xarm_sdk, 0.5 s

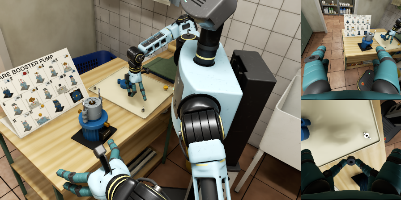R 294 -360 888, 1 0 -100, -53 85 -1, 112, tips 19 -92 116, 19 93 115, -19 18 131, -19 -17 130. L 338 334 1183, 59 -68 -43, -73 -68 8, 112, tips 19 66 131, 19 -66 131, -19 -66 131, -19 66 131. Base. Camera 220 686 1670, -1 -78 -62, -100 -4 8
right.set_servo_cartesian([294.0, -359.9, 888.3, -179.6, 0.3, -147.8])
right.set_gripper_position(850)
right.move_thumb(18.5, -91.6, 115.6)
right.move_index(18.6, 92.9, 114.6)
right.move_middle(-18.6, 18.1, 130.8)
right.move_ring(-18.6, -17.4, 130.1)
left.set_servo_cartesian([338.4, 333.7, 1182.8, 169.5, -64.2, -37.3])
left.set_gripper_position(850)
left.move_thumb(18.6, 66.1, 131.0)
left.move_index(18.6, -66.1, 131.0)
left.move_middle(-18.6, -66.1, 131.0)
left.move_ring(-18.6, 66.2, 131.0)
base.move(0.0, 0.0, 0.0)

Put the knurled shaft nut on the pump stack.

right.set_servo_cartesian([320.6, -316.4, 992.2, -179.6, -0.2, -96.3])
right.move_thumb(18.4, -91.7, 115.4)
right.move_index(18.6, 93.1, 114.4)
right.move_middle(-18.6, 2.5, 124.7)
right.move_ring(-18.6, -2.9, 124.2)
left.set_servo_cartesian([338.7, 333.7, 1182.8, 169.6, -64.2, -37.4])
base.move(0.0, 0.1, 0.0)
